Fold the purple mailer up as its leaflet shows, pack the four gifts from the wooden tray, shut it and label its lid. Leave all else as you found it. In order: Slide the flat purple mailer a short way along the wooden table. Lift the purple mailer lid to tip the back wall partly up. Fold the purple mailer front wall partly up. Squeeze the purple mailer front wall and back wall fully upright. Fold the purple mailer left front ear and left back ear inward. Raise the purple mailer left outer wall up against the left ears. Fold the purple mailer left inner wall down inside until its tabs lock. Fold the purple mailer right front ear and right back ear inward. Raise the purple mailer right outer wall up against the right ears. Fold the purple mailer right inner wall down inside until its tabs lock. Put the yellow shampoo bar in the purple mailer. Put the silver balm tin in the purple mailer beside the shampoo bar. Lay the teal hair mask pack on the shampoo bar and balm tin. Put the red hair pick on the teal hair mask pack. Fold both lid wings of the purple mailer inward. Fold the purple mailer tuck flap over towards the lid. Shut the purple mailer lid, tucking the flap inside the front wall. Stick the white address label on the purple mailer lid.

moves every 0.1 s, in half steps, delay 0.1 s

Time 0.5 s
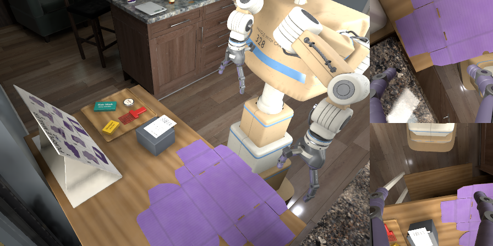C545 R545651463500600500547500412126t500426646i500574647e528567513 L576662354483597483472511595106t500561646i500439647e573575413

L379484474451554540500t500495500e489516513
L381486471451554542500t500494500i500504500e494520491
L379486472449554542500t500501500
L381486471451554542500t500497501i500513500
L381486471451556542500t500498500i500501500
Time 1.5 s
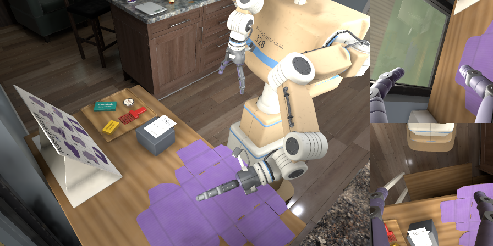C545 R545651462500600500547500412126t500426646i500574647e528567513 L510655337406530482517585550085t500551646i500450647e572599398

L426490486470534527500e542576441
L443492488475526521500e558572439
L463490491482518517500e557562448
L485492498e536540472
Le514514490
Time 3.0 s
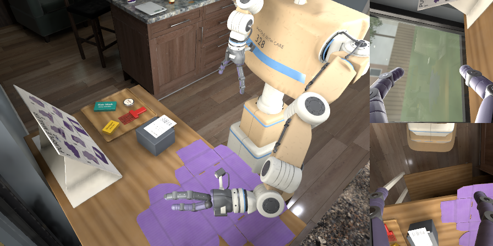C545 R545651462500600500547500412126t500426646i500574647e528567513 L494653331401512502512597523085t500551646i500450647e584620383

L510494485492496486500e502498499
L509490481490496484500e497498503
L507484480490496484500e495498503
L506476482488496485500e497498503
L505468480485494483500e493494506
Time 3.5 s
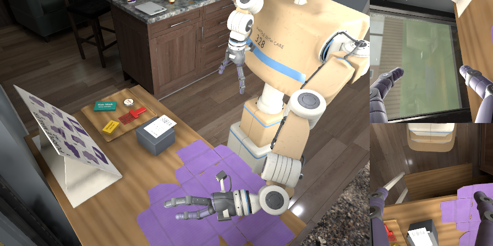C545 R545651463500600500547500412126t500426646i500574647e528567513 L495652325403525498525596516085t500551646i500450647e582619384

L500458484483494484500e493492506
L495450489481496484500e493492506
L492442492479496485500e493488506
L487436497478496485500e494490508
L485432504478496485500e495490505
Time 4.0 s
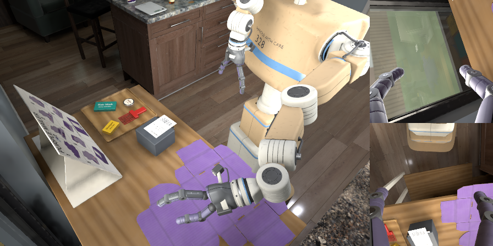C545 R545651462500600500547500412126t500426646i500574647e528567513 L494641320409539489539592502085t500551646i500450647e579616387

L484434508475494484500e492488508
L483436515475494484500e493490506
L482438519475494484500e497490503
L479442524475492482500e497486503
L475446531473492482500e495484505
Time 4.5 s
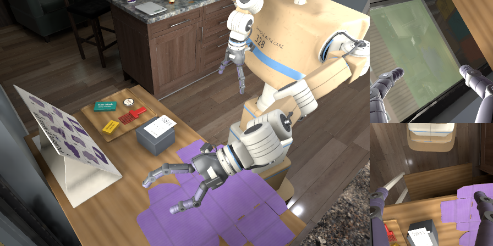C545 R545651463500600500547500412126t500426646i500574647e528567513 L488625321417549475553583485085t500551646i500450647e577614390

L471452541471494485500e493488504
L469462547472496487500e492492508
L467474554474496486500e492490508
L466480559472496487500e492490508
L467492562472498487500e490492509
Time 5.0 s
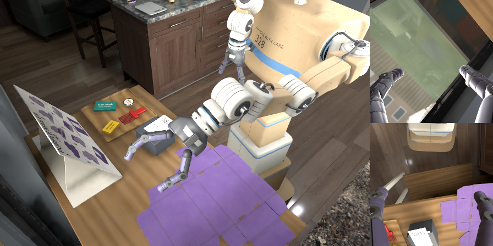C545 R545651463500600500547500412126t500426646i500574647e528567513 L479616332426552457566568469085t500551646i500450647e575612392

L469504562474498486500e493496514
L471516563474498486500e491496513
L475522560474500488500e492496510
L478534558476502488500e494498510
L485542552478500487500e493500512
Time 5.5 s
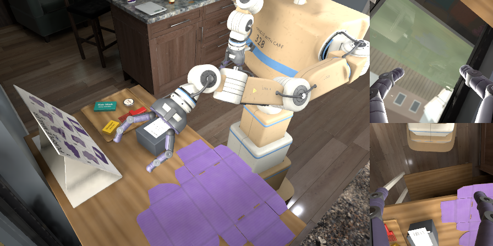C545 R545651463500600500547500412126t500426646i500574647e528567513 L471620346433549444574550456085t500551646i500450647e573613395

L490548548478500487500e491504515
L494552541479500489500e493504512
L499552535480502489500e494500510
L503550528482502488500e494502510
L506548521485500490500e493504512
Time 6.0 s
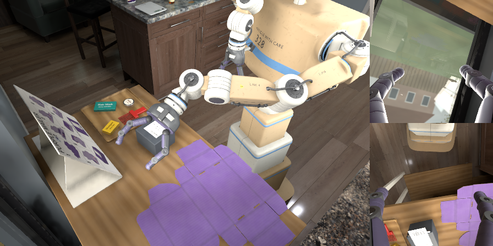C545 R545651463500600500547500412126t500426646i500574647e528567513 L468633356438544435579533447085t500551646i500450647e572614397

L508546516485500491500e494504510
L511544512485500491500e496504507
L512538507488500493500e495506512
L512532507490500494500e495506512
L514528505492500494500e496508509
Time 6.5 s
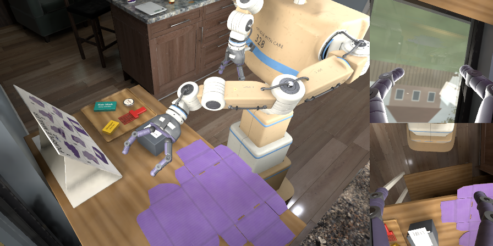C545 R545651463500600500547500412126t500426646i500574647e528567513 L470646358441539429581520444085t500551646i500450647e572616398

L511520503495500495500e496502507
L511514501495500497500
L507506502
L505502503
L505498503
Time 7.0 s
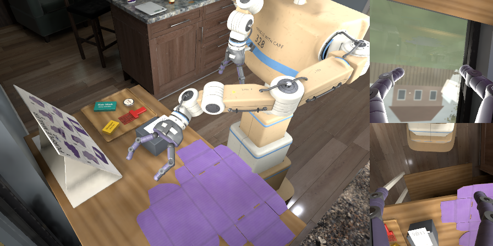C545 R545651463500600500547500412126t500426646i500574647e528567513 L472650358442538428581515443085t500551646i500450647e572617397

hold
hold
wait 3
L506494507
L506492507
hold
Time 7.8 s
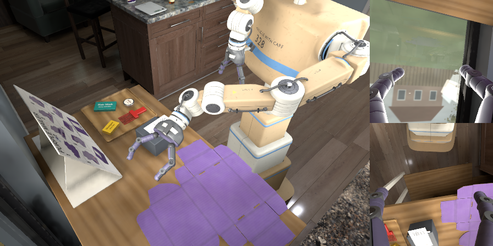C545 R545651463500600500547500412126t500426646i500574647e528567513 L472650358442538428581515444085t500551646i500450647e572617397

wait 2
L503496505
B501507508
B501521525
L507498496500500500500 B501536542
B502545554
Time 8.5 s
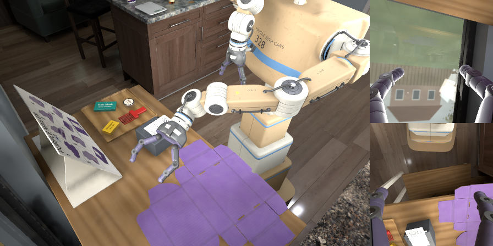C545 R547651459500600500549499413126t500426646i500574647e529567507 L477650353445538426583515446085t500551646i500450647e577617392

B502548558
B502543551
B502532538
B501515518
hold
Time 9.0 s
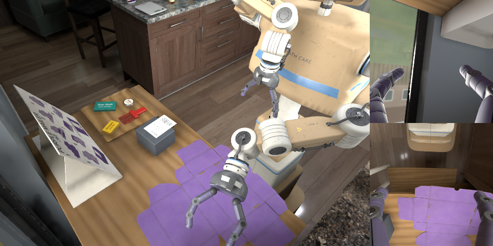C545 R568651427500600501564501423126t500426646i500574647e539567474 L518651310459538417591516462085t500551646i500450647e607617369

hold
hold
hold
hold
hold
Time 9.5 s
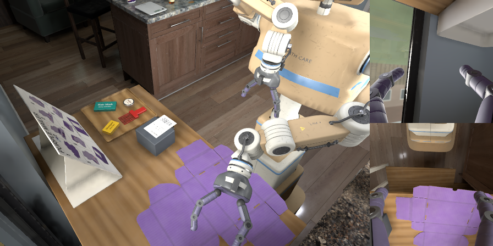C545 R567651427500600500565500424126t500426646i500574647e540567472 L519650310460538417592515463085t500551646i500450647e608617369

hold
hold
hold
hold
R501502504e495516495 L503500503e497510505
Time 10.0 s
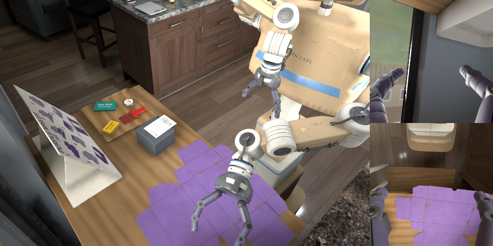C545 R567651427500600500565500424126t500426646i500574647e540567472 L519650310460538417591515462085t500551646i500450647e608617369

R501514504e484546488 L503512503e501536502
R499530504e480576480 L501530504e502560501
R499538502e485582483 L501538504e503568503
R501536502e493560489 L502534506e501564504
R501522504e499532496 L503520505e500548506
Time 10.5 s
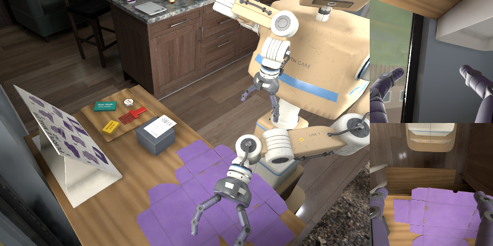C545 R567657427500600500565500424126t500426646i500574647e536580470 L519656310460538417591515462085t500551646i500450647e610628368

R502506506 Le498524507
hold
hold
hold
hold
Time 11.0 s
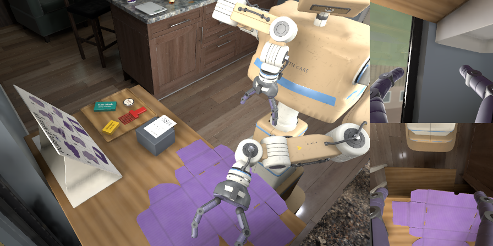C545 R567660427500600500565500424126t500426646i500574647e536584469 L519659310460538417591515462085t500551646i500450647e610634368

R470514489493500506500t500510500i500490500e492492508 L514512515505510495500
R439530473484500510500t500512500i500488500e484488517 L527528526510520491500
R418542462479502514500t500511500i500489500 L539540531515528488500
R411544459477502514500t500508499i500490499 L542544534517532485500
R406546458475502517500t500506500i500489500 L545546536518534483500
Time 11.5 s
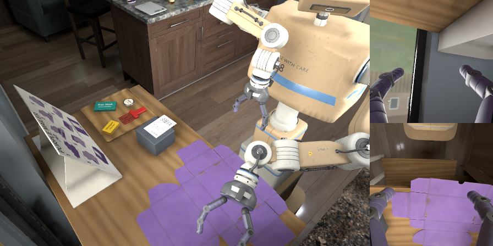C545 R557666422494599492565498424108t500437646i500562647e533583471 L523665314452545425587513453085t500551646i500450647e619639363

R406546458475500517500t500505500i500491500 L545548536518534483500
R406546458475500517500t500506500i500495500 L545546536519532485500
R404548459475502517500t500501500i500499500 L547548537518534483500
R406548458474502517500t500503501i500489500 L545550538520534482500
R408546458474500517500t500501500i500499500e473544507 L545550536520534482500
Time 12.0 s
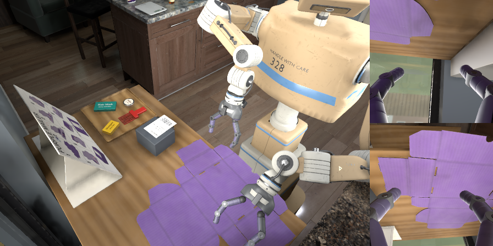C545 R532679409480594472565491424089t500446646i500552647e524593473 L534678323441563449571511430085t500551646i500450647e632650360

R406546457476500519500t500504500 L543548536521532484500
R408544458475502517500 L540542533517530485500
R418540464477502514500 L535538530515526486500
R435532474481500513500 L527530526513522488500
R459518486 L517514516509514494500
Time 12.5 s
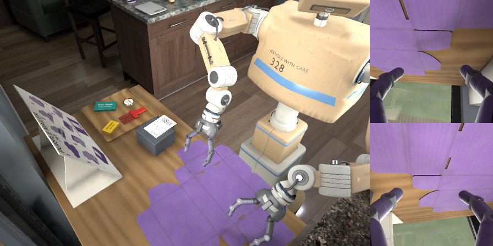C545 R508691397467583455566485426085t500449646i500550647e518605475 L544691332440576476552514416085t500551646i500450647e638651358

L508502508
hold
hold
hold
hold
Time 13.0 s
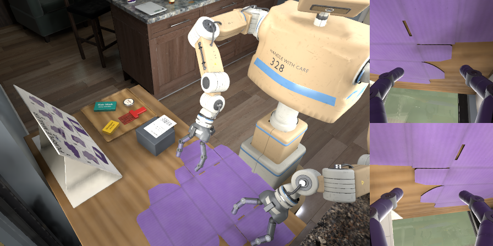C545 R503693395465579451566484427085t500449646i500550647e517608475 L546693334441579483547516413085t500551646i500450647e639651358

R501496504 L499498502
L497498503
hold
R501496504
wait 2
R505518503 L505518503
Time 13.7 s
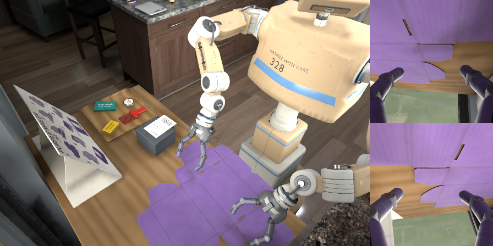C545 R503693395465579451566484427085t500449646i500550647e517608476 L546693334441579483547516413085t500551646i500450647e638651358

R507540502e508530490 L509538502
R507544502e511528487 L509542504
R505532505e504526493 L507532504
R503516505e501518496 L503516505
hold
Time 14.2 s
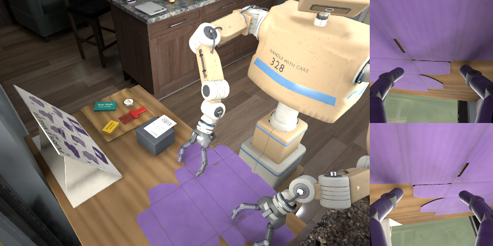C545 R504702395465580451566484427085t500449646i500550647e518613474 L547702334441579483547516413085t500551646i500450647e641655359

hold
Lt500499500
R503500503 L503498503
R508500508499500498500 L511500510503500497500
R514500513500498494500t500500499 L519500516505498495500
R519500516504498491500 L528500521508496492500
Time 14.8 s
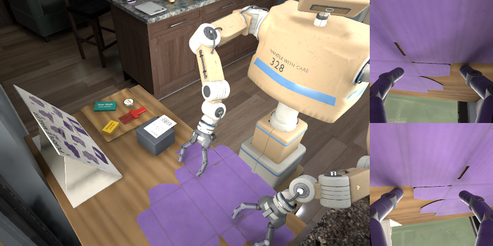C545 R505702395465580451566484427084t500449646i500550647e518614474 L548702335442580483547516413084t500551646i500450647e641655359

R521498517507496488500 L534498526512496489500
R526496520510492483500t500499500 L541498531515494486500
R529496523511490479500 L545498536516492483500e495480489
R529496523511490479500 L547498537518492483500e498472484
R526496522511492480500 L544498534516494483500e500470484
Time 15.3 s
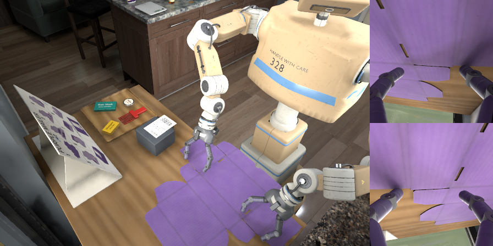C545 R511702400478587456569481430084t500449645i500550647e516611476 L557702341451587488553519418084t500550646i500450647e642653358

R524498519510494483500 L536498528515494486500e502468483
R519498516507494488500t500499501 L528498521512496491500t500501501e504470484
R511498510504496493500 L521500515507498494500e504482491
L511500510503498497500e499492496
Lt500502500
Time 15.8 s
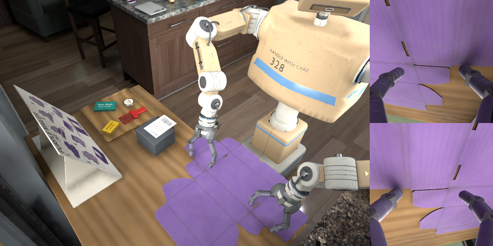C545 R516701403489591461570480432085t500448646i500550647e515609478 L564701346459591494558521421083t500550646i500450647e643646354

L503502503
hold
Lt500503500e502482491
Le506464484
Rt500501500 Le508454481
Le508456483
